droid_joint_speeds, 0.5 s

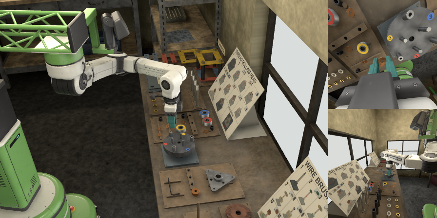R joints -84 73 91 110 -73 -94 -25, 690 181 910, 0 0 -100, 0 -100 0, 23. Torso joints 428. Base. Camera 944 -1155 1962, -17 80 -58, 98 18 -5

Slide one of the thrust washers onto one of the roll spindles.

[0.54, 0.00, -0.12, -0.11, -0.02, -0.08, -0.40, 1.00, 0.002, 0.000, 0.000, 0.000]
